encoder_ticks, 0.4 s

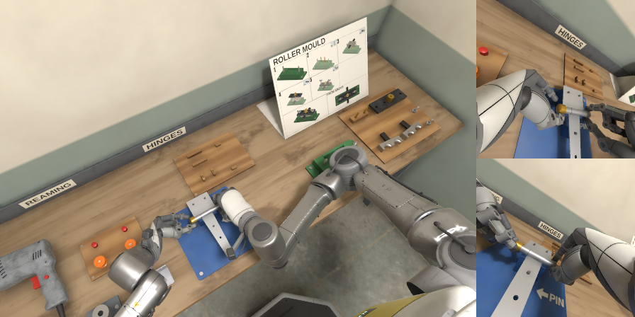R joints 55 27 -86 121 -8 -102 104, 558 24 62, 43 7 -90, 90 -7 42, 3, tips 16 37 133, 18 64 135, 7 49 67, -11 46 60. L joints 43 67 -67 122 55 -26 112, 570 125 56, -16 -89 -42, -87 -7 48, 17, tips 15 -28 134, 17 -76 135, 7 -47 80, -11 -44 71. Torso joints 722. Camera 252 183 935, 41 -30 -86, -57 -82 2
2669,2355,1073,3428,1960,886,3233,3,16,37,133,18,64,135,7,49,67,-11,46,60,2532,2810,1283,3435,2669,1758,3323,17,15,-28,134,17,-76,135,7,-47,80,-11,-44,71,722

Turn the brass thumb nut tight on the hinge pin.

2670,2354,1073,3428,1960,886,3232,0,21,68,119,23,33,119,7,48,68,-11,46,60,2578,2802,1259,3401,2724,1770,3292,20,15,-25,134,17,-76,136,7,-47,80,-11,-44,71,721
